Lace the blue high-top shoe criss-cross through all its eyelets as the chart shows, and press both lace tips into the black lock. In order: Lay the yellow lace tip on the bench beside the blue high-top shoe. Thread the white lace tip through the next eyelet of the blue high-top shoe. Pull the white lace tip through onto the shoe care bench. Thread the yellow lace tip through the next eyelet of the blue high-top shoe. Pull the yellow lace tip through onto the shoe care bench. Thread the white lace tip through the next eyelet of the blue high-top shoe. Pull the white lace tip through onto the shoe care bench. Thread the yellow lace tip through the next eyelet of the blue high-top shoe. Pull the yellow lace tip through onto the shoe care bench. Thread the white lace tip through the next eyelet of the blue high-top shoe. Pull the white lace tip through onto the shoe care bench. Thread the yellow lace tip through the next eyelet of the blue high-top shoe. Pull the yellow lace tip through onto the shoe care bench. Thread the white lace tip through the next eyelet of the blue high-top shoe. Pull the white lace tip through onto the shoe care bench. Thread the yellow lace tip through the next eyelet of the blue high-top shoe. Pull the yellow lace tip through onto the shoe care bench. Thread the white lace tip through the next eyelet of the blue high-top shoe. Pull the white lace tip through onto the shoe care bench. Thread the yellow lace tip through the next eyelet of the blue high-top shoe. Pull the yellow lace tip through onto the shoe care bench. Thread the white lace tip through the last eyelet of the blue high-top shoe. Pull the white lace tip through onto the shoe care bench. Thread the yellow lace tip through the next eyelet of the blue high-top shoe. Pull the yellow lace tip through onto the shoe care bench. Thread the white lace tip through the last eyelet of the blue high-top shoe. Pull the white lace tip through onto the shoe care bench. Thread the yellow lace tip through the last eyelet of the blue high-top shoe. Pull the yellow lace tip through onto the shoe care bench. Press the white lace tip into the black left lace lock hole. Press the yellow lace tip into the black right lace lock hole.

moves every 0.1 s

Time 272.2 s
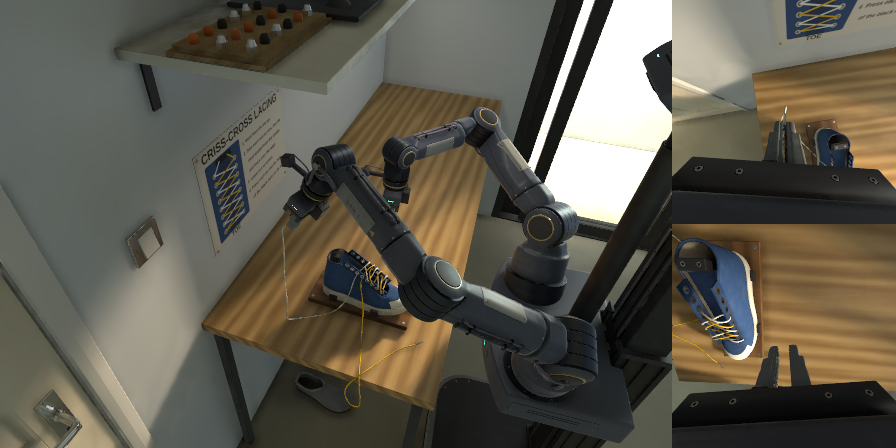C540 R542710493497600498522503598013e608656537 L475677449459589520556507583002e545649377

R503499508502482502500 L484549521508486494500e487527519
R500501504502483505500 L485549518507487495500e487527517
R497504501501484509500 L486549511504489495500
R496505499500485511500 L487549504502492496500
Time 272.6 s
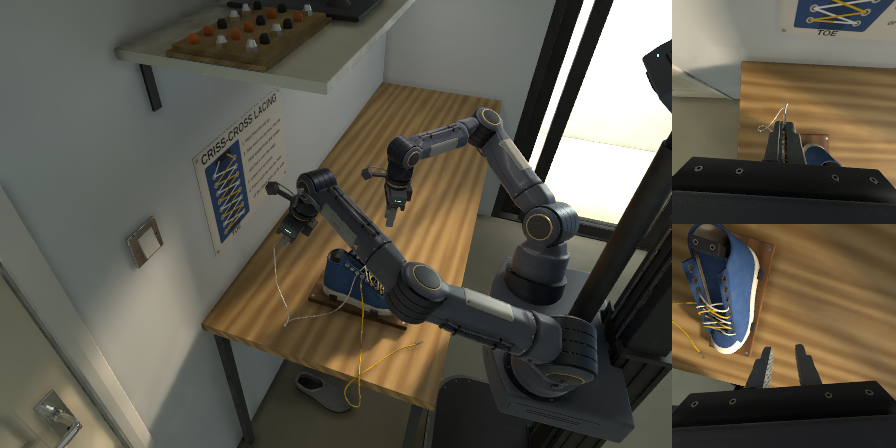C540 R541711495489599499498501600036e611658540 L469697456463591520540497591002e540660384

R495505498499485512500e512513512 L489551496501495496500
R494505498499485513500 L490553488499497496500
R494506497499486513500 L490553483498499496500
R494505497499486513500 L490555481497499497500e492529495
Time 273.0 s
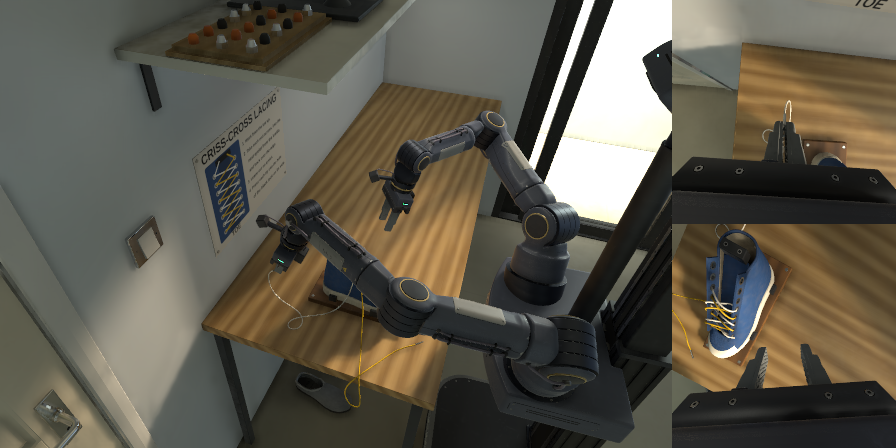C540 R539713494472596493477500597042e617663544 L464719451467593517537496593002e537670383

R494505497499486513500 L492553481497500497500e493531494
R495505497499485513500 L493552481497500496500
R495505497499485513500 L497549479497500496500
R495505497499485513500e513524511 L501547477497500496500
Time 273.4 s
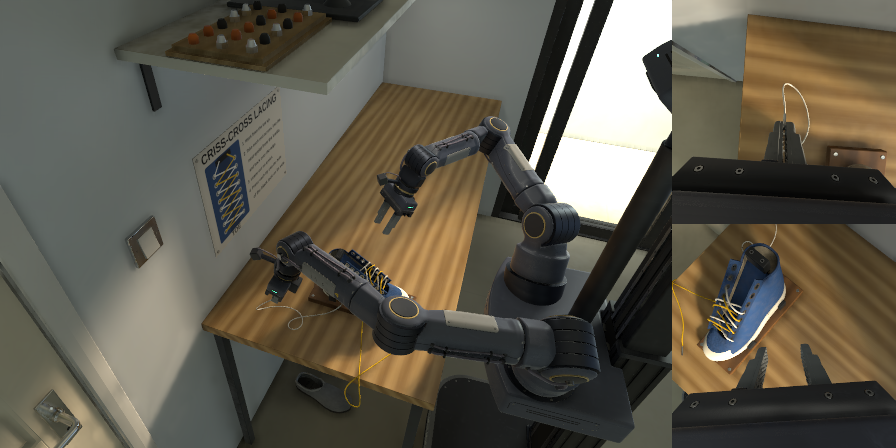C540 R536716493457589485458495590042e623670549 L462741443472595513536498593002e534681381

R495505497499486513500e512526510 L508541475497500496500
R495505497499485513500e512527509 L514535476497500496500
R496504497499486513500e512529508 L520526477
R496504497499486513500 L524521478498500498500
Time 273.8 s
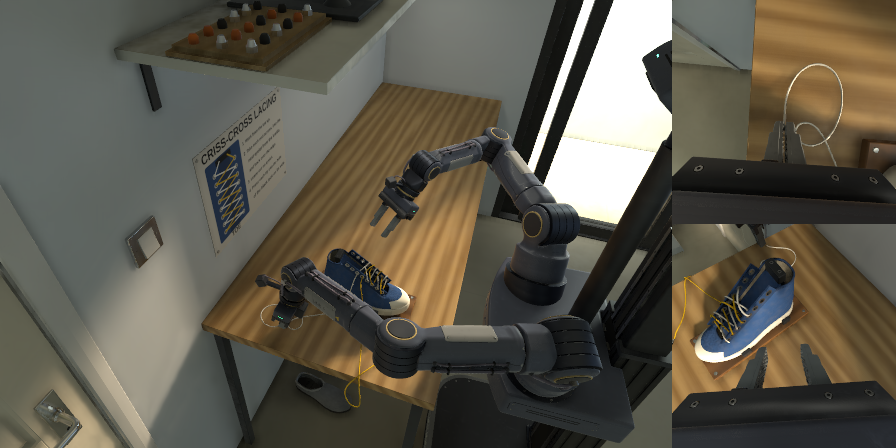C540 R534718492446580474442487580042e628680552 L467755434476597509536500593002e533686372

R496504496499486513500 L528513481
R496505496499485513500 L531510483e504498470
R496505496499485514500 L529507486500500499500
R496505497499485513500 L523504490
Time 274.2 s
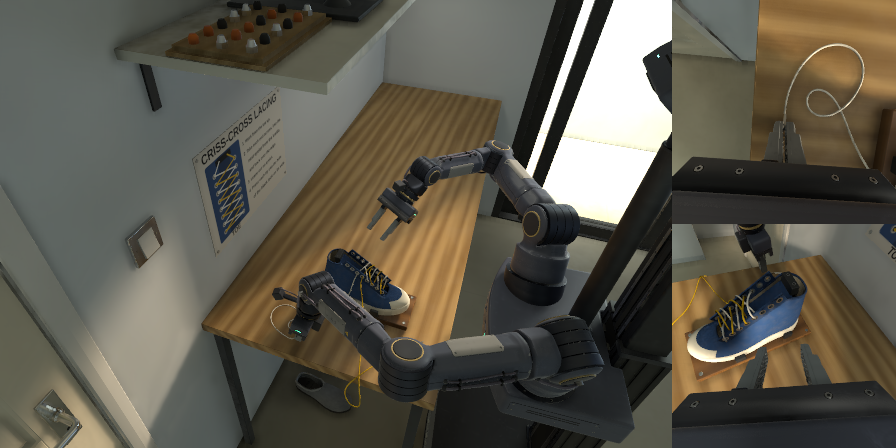C540 R532720491439569461430475567042e633693554 L479759427477597508536500593002e535685360

R496504497499485513500 L517502493
R497504497499485513500 L511501495
R498504496499486513500 L505500497
R498505496499486513500e502538493
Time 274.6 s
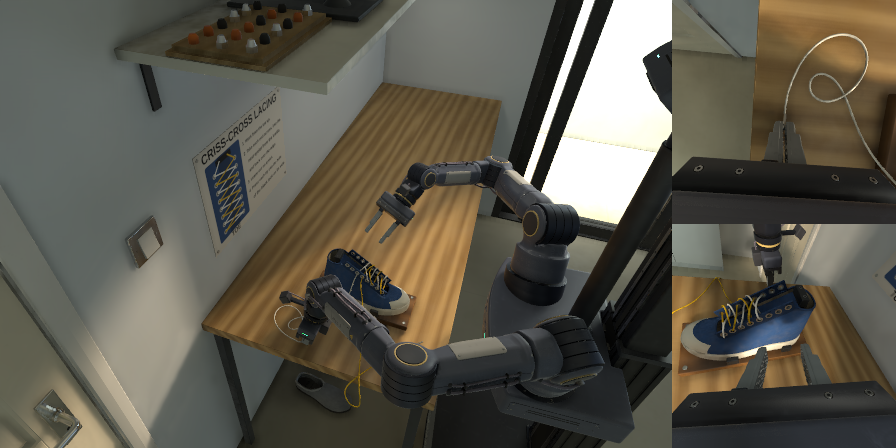C540 R530722490437557447423463551042e636706553 L482759426477597508536500593002e535684356

R497504496499486513500e500538491
R497504496499485513500
R498505494500486512500
R497507493500488511500
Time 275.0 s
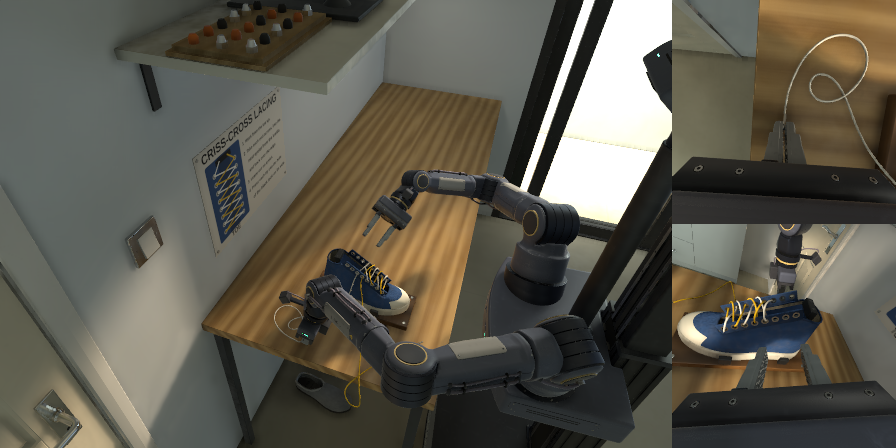C540 R529724488440546434422449536042e635720550 L482759426477597508536500593002e535684356

R497508490500491508500
R496509489500494506500
R497507489500497503500
R498505492
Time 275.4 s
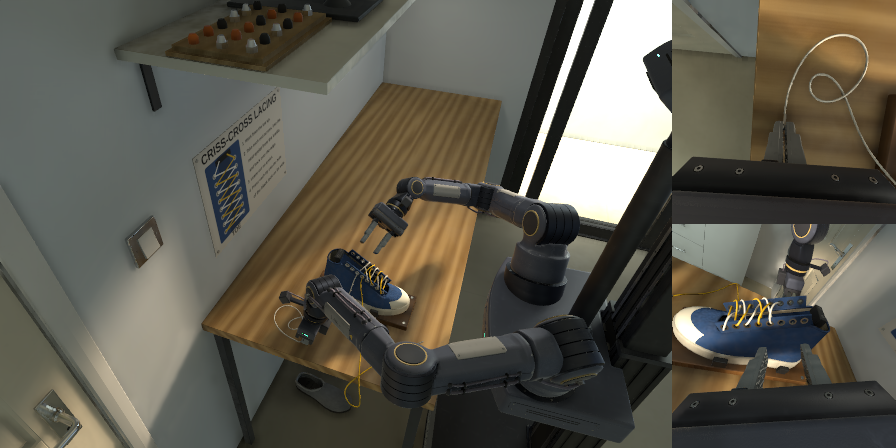C540 R527728484442541429423444530042e633727547 L482759426477597508536500593002e535684356

R500503495
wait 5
L501499499
hold
hold
hold
L501499499500500500528
hold
hold
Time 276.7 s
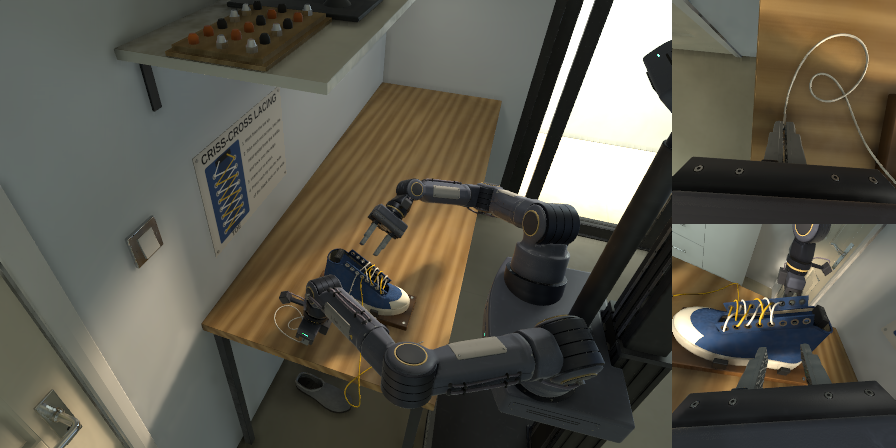C540 R527729484442541429423444530042e633727546 L482759426478597508536500593002e535684356

hold
hold
hold
hold
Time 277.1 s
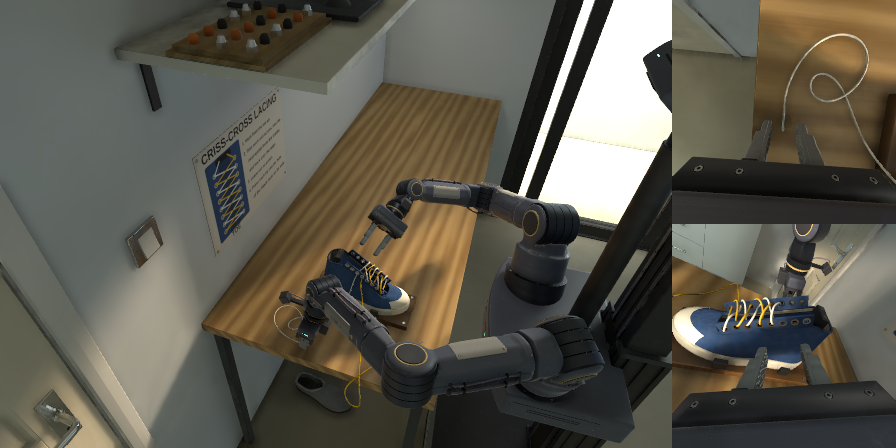C540 R527729484442541429423444530042e633727546 L482759426478597508536500593030e536684356

hold
L501497499
L502494499
L503487499
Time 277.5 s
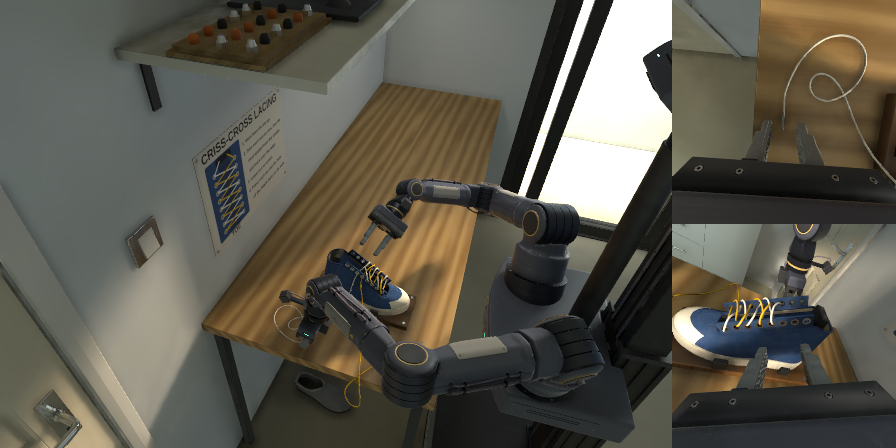C540 R527729484442541429423444530042e633727546 L483758426478597508536500593030e536683356

L504479498
L509473498500498500500e503488495
L516472498500496499500
L526477497500493498500
